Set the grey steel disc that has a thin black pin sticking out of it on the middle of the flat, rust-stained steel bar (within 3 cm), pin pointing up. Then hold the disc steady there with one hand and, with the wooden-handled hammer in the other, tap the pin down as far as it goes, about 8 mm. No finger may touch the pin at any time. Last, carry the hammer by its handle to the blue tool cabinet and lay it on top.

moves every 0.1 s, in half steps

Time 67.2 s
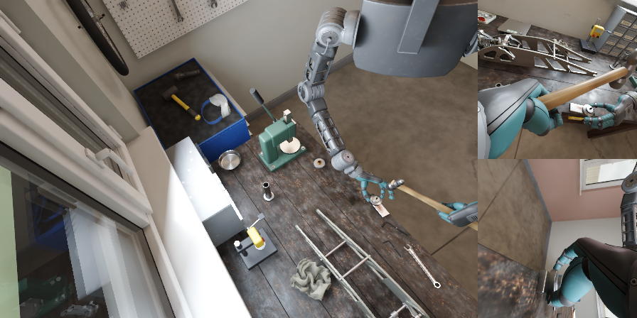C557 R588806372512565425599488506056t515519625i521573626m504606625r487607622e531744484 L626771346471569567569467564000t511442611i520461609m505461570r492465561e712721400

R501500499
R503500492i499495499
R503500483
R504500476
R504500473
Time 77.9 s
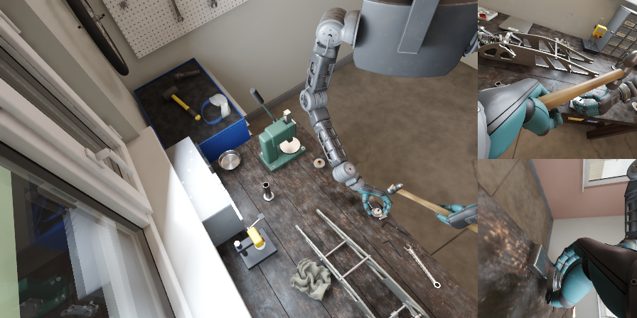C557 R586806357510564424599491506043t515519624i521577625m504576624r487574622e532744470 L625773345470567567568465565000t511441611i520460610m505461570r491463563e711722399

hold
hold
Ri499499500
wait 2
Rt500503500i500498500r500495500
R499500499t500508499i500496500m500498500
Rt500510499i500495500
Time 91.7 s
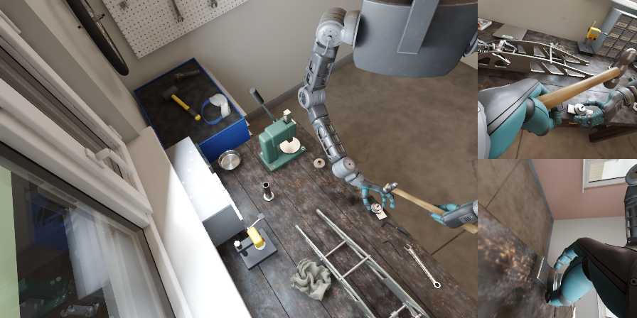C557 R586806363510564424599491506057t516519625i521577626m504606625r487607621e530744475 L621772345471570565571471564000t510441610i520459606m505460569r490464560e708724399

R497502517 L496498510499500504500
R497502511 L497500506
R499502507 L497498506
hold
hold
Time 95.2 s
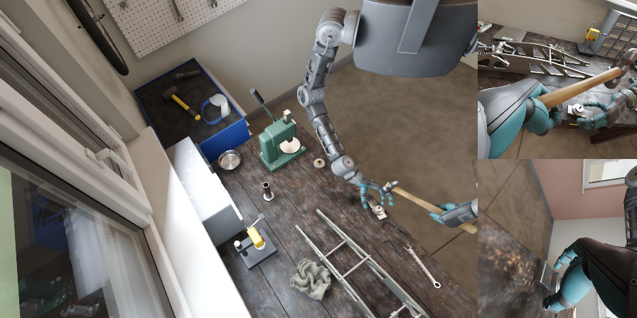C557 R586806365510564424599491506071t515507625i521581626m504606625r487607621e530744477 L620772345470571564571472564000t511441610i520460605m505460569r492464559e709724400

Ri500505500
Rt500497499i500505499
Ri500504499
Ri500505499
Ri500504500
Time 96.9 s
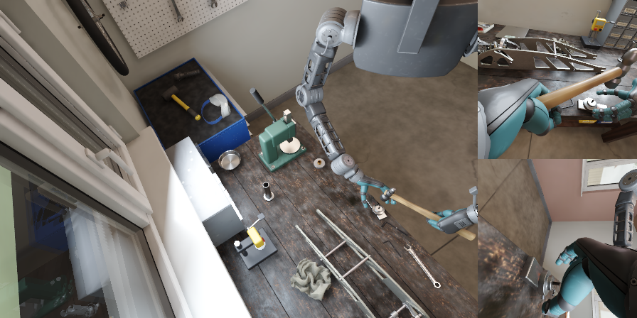C557 R586800363513560421599491510080t515503624i521591626m504606625r487607621e528743477 L622785341474578557571475566000t511441610i520460605m505460569r491464559e706726400

R503484483487490499500 L506560483487502496500
R501488484489490497500 L504548490489502497500
R501490487490492499500 L500534494492500500500
R499494490493496499500 L499522499496500501500
R501496493496496499500 L500512497497500500500
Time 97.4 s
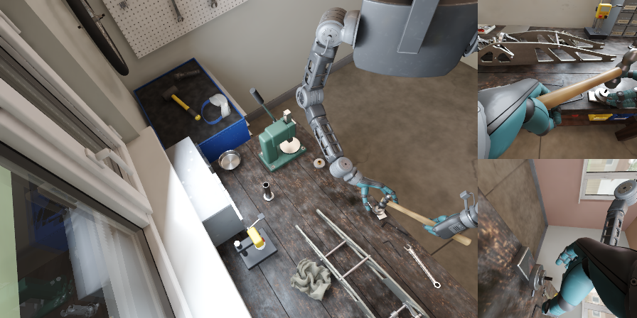C557 R587797360519553418598491517080t515503624i521591625m504606625r487607621e528743474 L622795339478583551571477567000t511441610i520460604m505460569r491464559e702729400

L500504497
hold
L500498500501500504500
hold
hold
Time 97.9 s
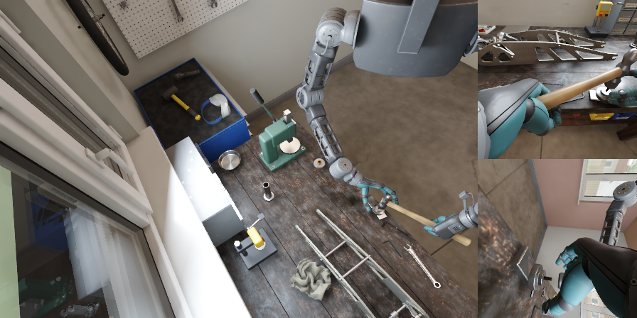C557 R587797360520553418598490518080t515503624i521591625m504606625r487607621e528743474 L622796339478584550570478567000t511441610i520460604m505460569r491464559e702729400

L499488499
L499480499
L500466500
L500454500504502504500
R500500497 L497444497509504508500
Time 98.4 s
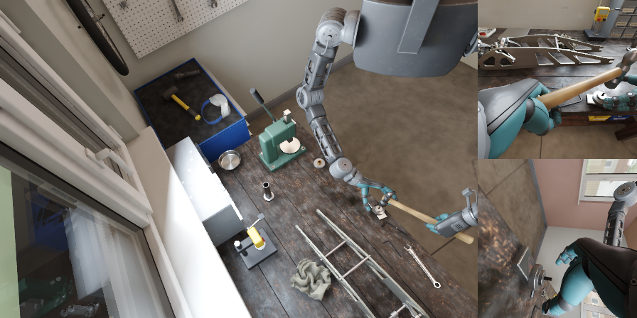C557 R587797360520553418598490518080t515503624i521591625m504606625r487607621e528743474 L622789339478583551571477567000t511441610i520460604m505460569r491464559e704727400

R500498494 L493440496513506513500
R501498487 L490442499517508514500
R504500482 L487448501521510516500
R504500476 L487454501521512516500
R506498475 L489460500521510516500
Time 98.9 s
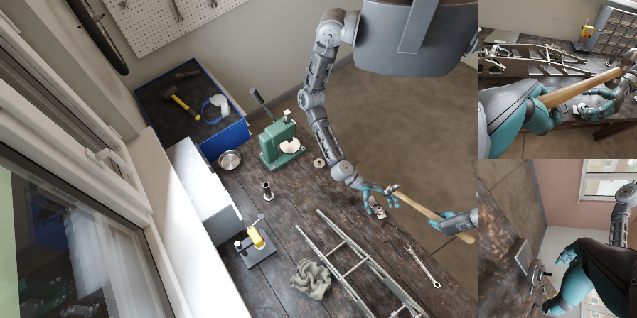C557 R588797356520553418598490518080t515503624i521591626m504606625r487607621e529743471 L619776340476572565578476557000t511441610i520460604m505460569r491464559e703726395

R504498479 L492470500516508513500
R501500487 L494480500511504508500
R500500494 L497490500
R500500497
hold
hold
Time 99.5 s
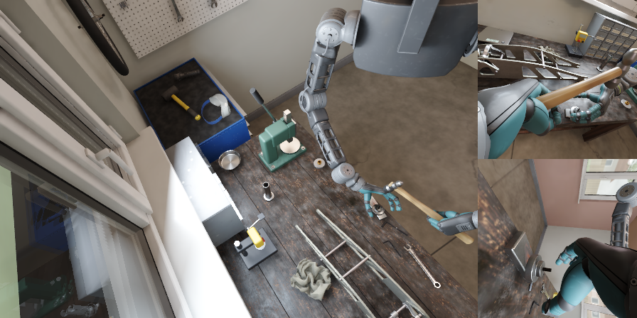C557 R588797353520553418598490518080t515503624i521591625m504606625r487607621e530743468 L618772340475567570581475553000t511441610i520460604m505460569r491464559e700726393

Rt501508500i500492500
Rt502516500i500486500
Ri500487500
Ri500490500
Ri500495500
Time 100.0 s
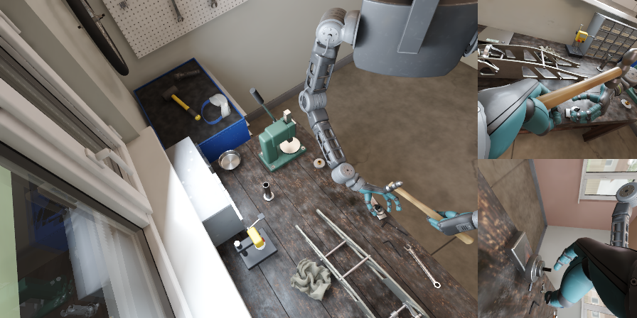C557 R588797353520553418598490518057t517519624i521575626m504606625r487607621e530743468 L618772340475567570581475554000t511441610i520460604m505460569r491464559e700726393

hold
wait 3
R500506500
R503514500
R503524500
R503530500
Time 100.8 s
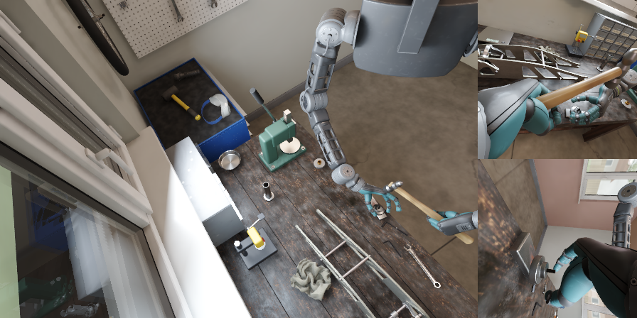C557 R589800353521553418598490518056t517519624i521574626m504606625r487607621e532744467 L618772340475567570581475554000t511441610i520460604m505460569r491464559e700726393

R501530501
R503526503
R500518506
R497512508
R496506513
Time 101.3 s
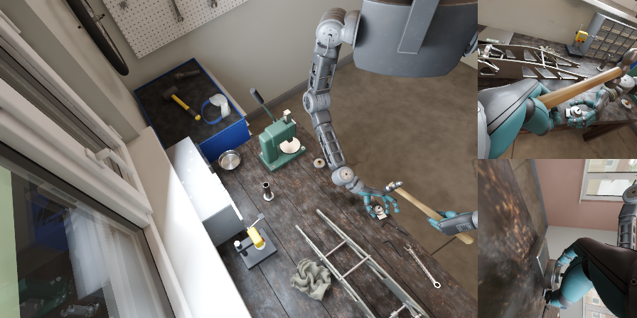C557 R589806354521553418598490518056t517519624i521574626m504606625r487607621e535744467 L618772340475567570581475554000t511441610i520460604m505460569r491464559e700726393

R496502516
R496500518
R496500518
R497500520
R496500518i501499499
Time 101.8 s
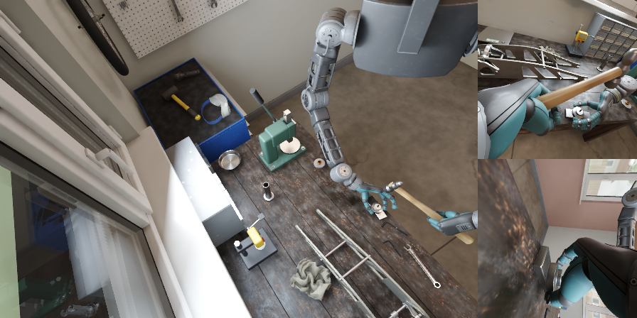C557 R588806359520553418598490518056t516519624i521574626m504606625r487607621e533744471 L618772340475567570581475554000t511441610i520460604m505460569r491464559e700726393

R497500514
R497500508t501501500
R499500504
Ri499499500
hold
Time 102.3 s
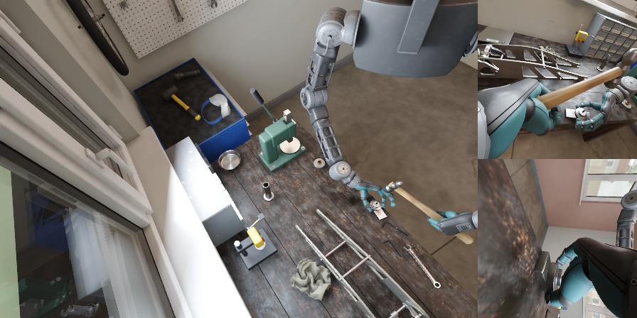C557 R587806361520553418598490518056t517519624i521574625m504606625r487607621e533744473 L618772340475567570581475554000t511441610i520460604m505460569r491464559e700726393

hold
L487634496472508480500
L479726493449514463500
Ri500500501 L486574511487506487500r499498499
L506366511530494521500r499497499
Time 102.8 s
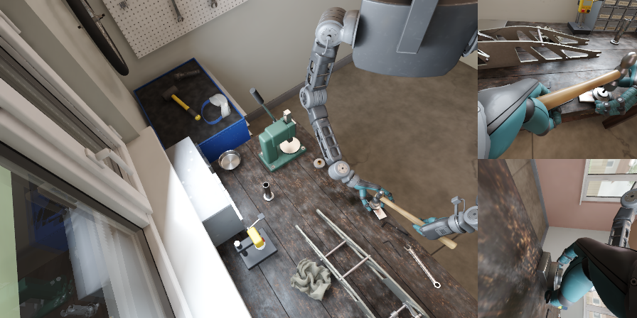C557 R586806362520553418598491518056t517519624i521574626m504606625r487607621e533744473 L616791341485578561580473554000t511441610i520460605m505460569r491464559e693730393

L511444489509496508500i497507493r498496500e520486494
L494628492470508482500r498496500
L492552511496504496500
L507370513531494523500r500497498
Ri500500499 L513442484507496510500
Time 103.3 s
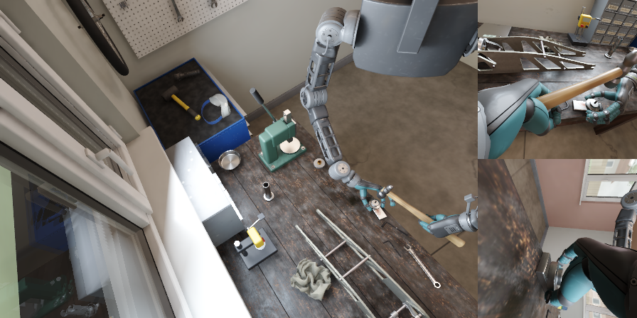C557 R588806361521553418598490518055t517519624i521574626m504606625r487607621e533744474 L617780339480574565580474554000t511441610i520460603m505460569r489464560e697727393

L494628489470508482500
L487552513496504496500r501499498
L506368514531494523500t506479484r502498496
L516442487507498507500t505479484i497507493m501499493r502498495
L496628490470508482500r502498495
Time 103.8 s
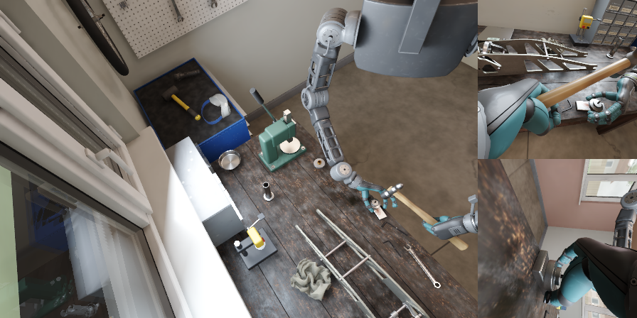C557 R589805360521553418598490518055t517520624i521574625m504606625r487607621e533744473 L618789338485579560580474554000t510440610i519461602m506458568r491464559e697727393

L487554513496502496500r501498495
L506370514533494524500
L514440486509498508500
L496626487470508482500r496495502e466516500
L487552513496504496500i498505495
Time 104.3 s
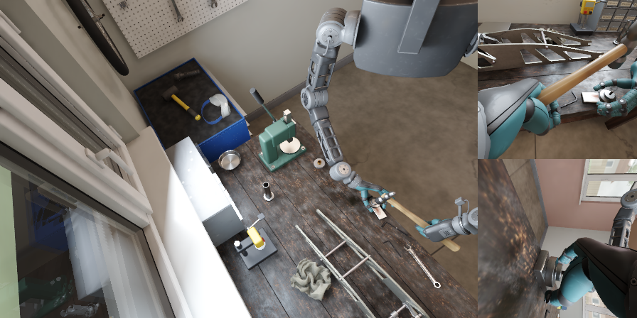C557 R587806361520553418598490518055t517520624i521574625m504606625r487607621e533744473 L616800339489582556579473554000t510440610i519461602m506458569r490464559e694729393

L509348514538492527500t506479484r497495503
L523306494540490531500t505479484i496508493r498495502
L510408499m501499493r500496499
Li497507494r502497497
L497500503504500504500
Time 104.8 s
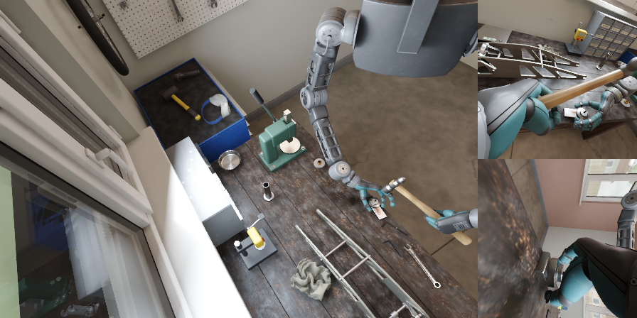C557 R587806362520553418598490518055t517520624i521574625m504606625r487607621e533744473 L617772342476567570581473553000t511440610i520459603m506460569r489462561e700726393

hold
hold
Rt499492500i500508500 Lr500500496
Lr500500494
Lr501499494
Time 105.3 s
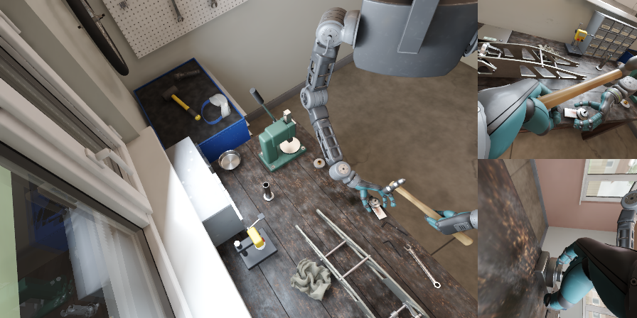C557 R587806361520553418598490518065t516513624i521581625m504606625r487607621e533744473 L617772341476567571581474553000t511440610i520459603m506460569r490464560e700726393

Lr501499494
hold
hold
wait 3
R500496500 L501496501501500501500
R500490500499502501500 L501496501504500499500
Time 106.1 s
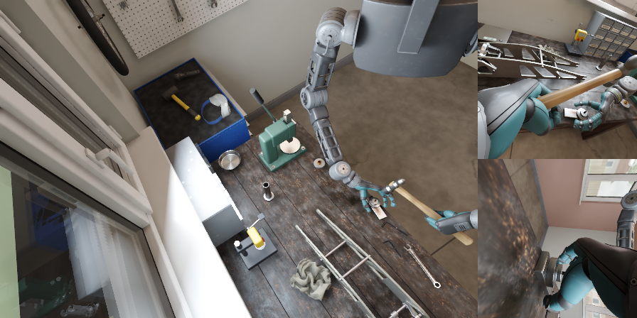C557 R587806361520553418598490518067t516512624i521582625m504606625r487607621e533744473 L617772341476567571581473553000t511440610i520459603m506460569r491464559e700726393

R501486504499506501500 L501496504507500496500
R501486507500512500500 L503494506508500494500
R501488513497520500500 L504492510510502493500
R500490517496528501500 L503492511513502490500
R501494521494532500500 L501490513514502489500
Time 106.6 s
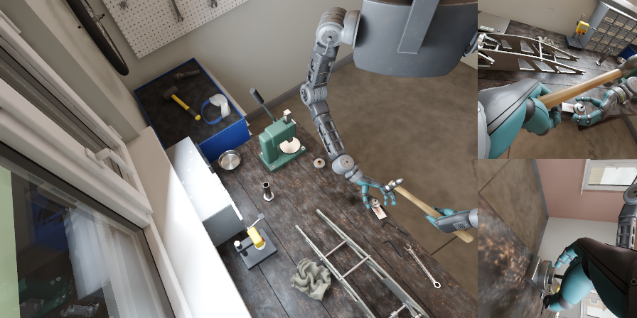C557 R587802363509552415600491505067t516512624i521582625m504606625r487607621e534744481 L618771344482563575578463550000t511440610i520459603m506460569r491464559e700725391

R500496520496532499500 L503490511514502489500
R501496518496532499500 L503492508514500491500
R500494517496528501500e518498535 L503494508511500494500
R501496513496522501500e509498523 L501494507508502497500
R499498507497514500500e504498513 L500496503504502499500
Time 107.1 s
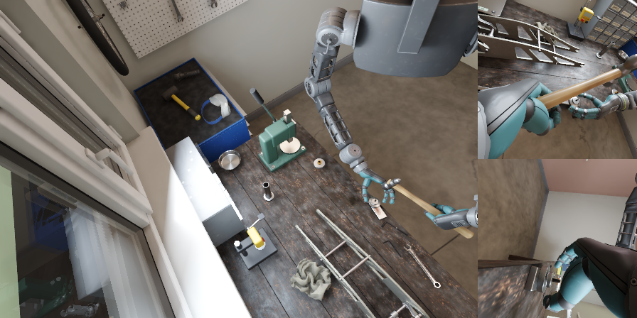C557 R586801368486549414597491479067t516512624i521582625m504606625r487607621e540744491 L619770347489557581575451545000t511440610i520459603m506460569r491464559e699723388

Re504500507
R500498500500502500500e500500503 L500498500
hold
hold
R501504499
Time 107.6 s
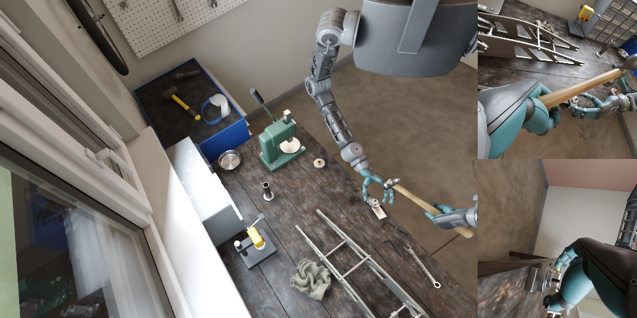C557 R586801368484548414597490476067t516512624i521582625m504606625r487607621e540744492 L619769347489557581574450545000t511440610i520459603m506460569r491464559e699723388

R501508499
R503512497
R500518497e459498470
R501518496e435492452
R494518497e421488444
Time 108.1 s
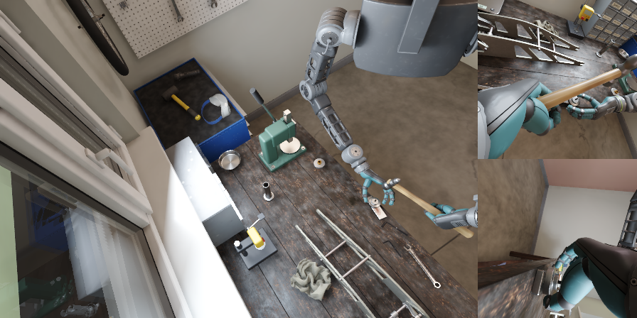C557 R587804368484549414597490476067t516512624i521582625m504606625r487607621e532744486 L620769347489557581574450545000t511440610i520459603m506460569r491464559e699723388

R496512499500500500500e443488458
R496508501e469492475
R500504500500500500500e489498489
hold
hold
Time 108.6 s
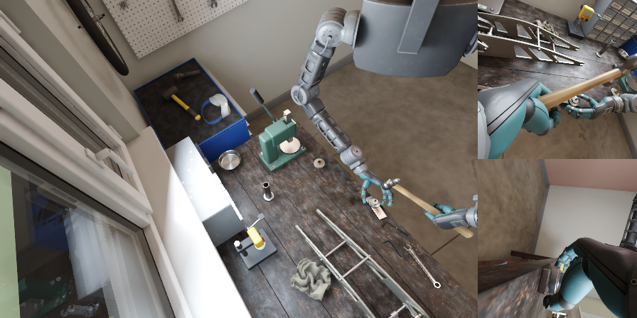C557 R586806368484548414597491476067t516512624i521582625m504606625r487607621e524742480 L619769347489557581574450545000t511440610i520459603m506460569r491464559e699724388

hold
R500500500
hold
Rt502513500i501492501
Rt502514500
Ri500492500
Rt502513499i500490499
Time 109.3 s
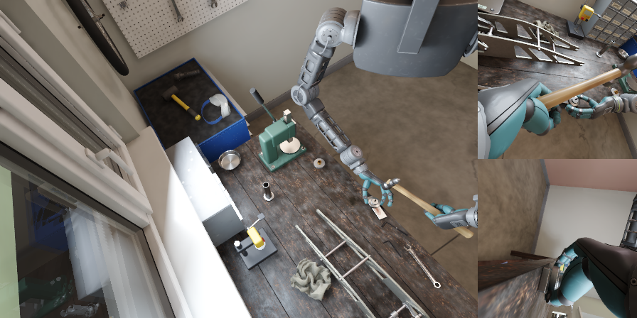C557 R586806368484548414597491476057t517520625i522577626m504606625r487607621e524742480 L619769347489557581574450545000t511440610i520459603m506460569r491464559e699723388

Rt503519497
Rt503520497
Ri499490499
Ri499488499
Rt503516497i499487499
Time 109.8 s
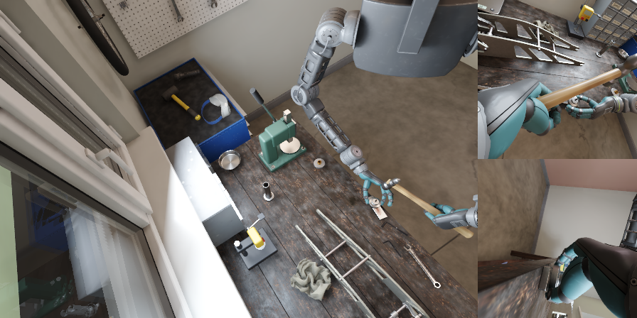C557 R586806368484548414597491477054t517524625i522579627m504606625r487607621e524742480 L619769347489557581574450545000t511440610i520459603m506460569r491464559e699723388

Ri499486498
hold
hold
R500500497 L499498496
R500500494 L496500493500502503500
R500500489 L494504486
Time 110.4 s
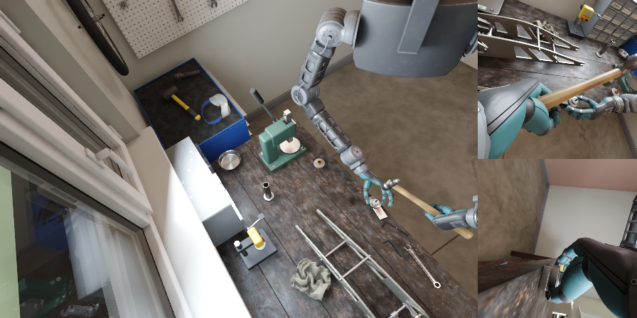C557 R586806367484548414597491477054t517523626i521579626m504606625r487607621e524742480 L619770346490557581575450544000t511440610i520459603m506460569r491464559e698724388

R499500484 L494506483497504503500
R497500483 L493506479497506503500
R497502486 L491506480497506503500
R497502492 L493504484497504503500
R499502496 L496502490
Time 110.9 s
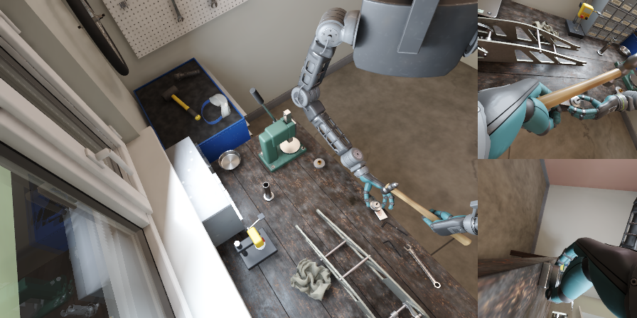C557 R586806365484548414597490477054t517524625i521579626m504606625r487607621e524742477 L618772342493560580576451543000t511440610i520459603m506460569r491464559e694723384

L499500496500502503500
hold
L500498500
hold
L499520499497500500500
L494640500472502486500
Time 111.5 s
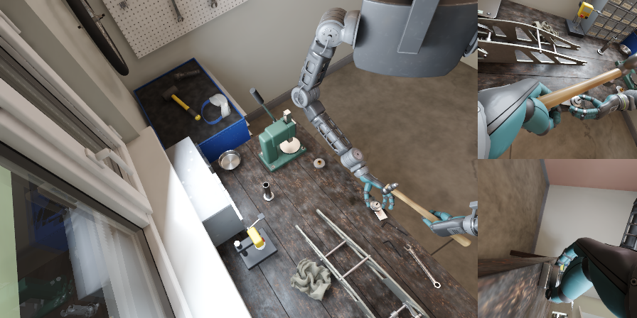C557 R586806364484548414597490477054t517524625i521579626m504606625r487607621e524742477 L617773341494561579576451543000t511440610i520459603m506460569r491464559e693724384

L492724503455504475500
L499566510486502497500
R499502501 L504360499523498525500e540474491
L508444486503498508500r499496500
L497630497475502483500r498495502
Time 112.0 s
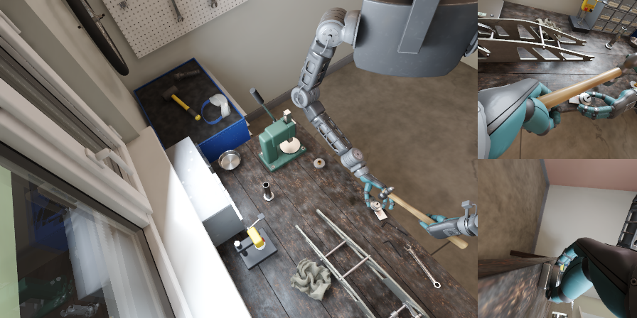C557 R587806364484548414597490477054t517524625i521580626m504606625r487607621e523742476 L618784339496570572575455548000t511440610i519460602m506460569r491464559e692725386

L493554516497502494500r498495502
L504364504527500521500t506479484
L510440482504500510500r499496499
L499632499476502484500r501498497
L494556517499500496500r502501495
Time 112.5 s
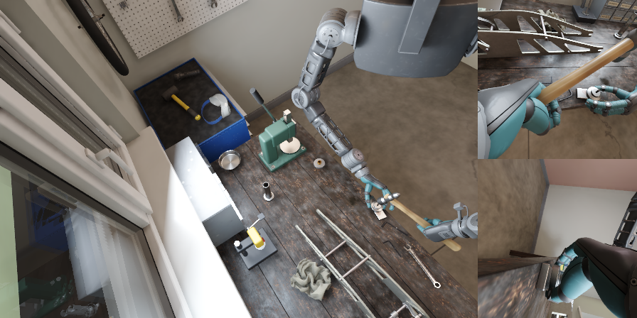C557 R586806364484548414597490477054t517524625i521580626m504606625r487607621e524742476 L617796340500574568573453550000t510439610i519461602m506457568r489462562e689728387

L503340503530498524500t507480484r503500495e538472484
L516300482530498530500i497506494m501499493r503499493
L506404492t506479484r502499493
L499488507t505479485r500499493
Lr497499495
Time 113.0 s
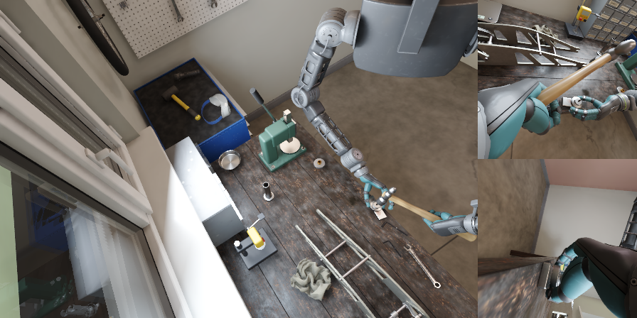C557 R586806364484548414597491477054t517524625i521580626m504606625r487607621e524742476 L617773342492562578578455544000t511438609i519460602m506456568r493466560e694723385

L500496497
L494502500503502500500
L484510501506506497500
L467520501507510490500
L453530504510516484500
